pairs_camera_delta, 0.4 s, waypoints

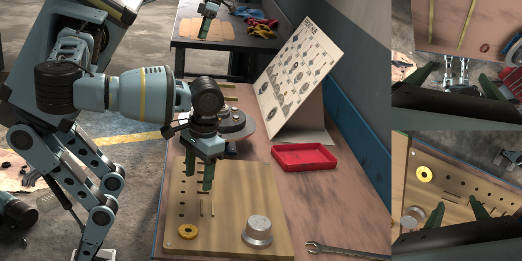R 6 112 1064, -7 89 45, -57 -41 71, 59. L 25 -361 1721, -30 94 16, 8 19 -98, 110. Base. Camera 654, 7 -89 -45

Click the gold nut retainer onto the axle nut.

R: position x=-20 y=+72 z=-80 rotation rx=-0.2 ry=+0.0 rz=+0.0 | L: position x=+0 y=+0 z=+0 | base forward=+0 left=+0 turn_left=+0.0
